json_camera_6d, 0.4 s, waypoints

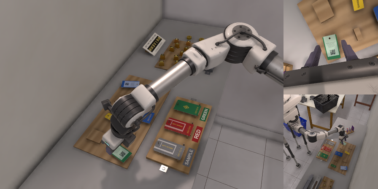R -82 162 765, -21 54 81, 63 -56 54, 56. Camera 689, -5 -72 -69
{"arm": {"position": [-0.082, 0.162, 0.765], "rotation": [-0.749, -0.625, 0.218, 0.627, -0.564, 0.537], "gripper": 0.056}}

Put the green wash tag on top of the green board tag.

{"arm": {"position": [-0.081, 0.181, 0.781], "rotation": [-0.746, -0.630, 0.215, 0.628, -0.558, 0.542], "gripper": 0.049}}
